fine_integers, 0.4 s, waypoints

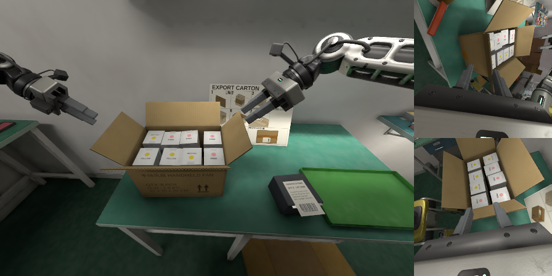R 457 -114 317, -5 73 -68, 100 0 -7, 47. L 484 359 285, 0 -72 -70, -35 -65 67, 44. Base. Head 0 42. Camera 124 0 525, 74 0 -67, 0 -100 0
45727,-11447,31660,-17486,-16895,-6826,4667,48360,35937,28496,23087,-4221,1821,4375,0,0,0,7,7336

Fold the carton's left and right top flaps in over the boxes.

45664,-15373,26166,-16174,-15617,-8863,4217,49383,34691,28510,23226,-936,487,4375,-8,0,2,-12,7338
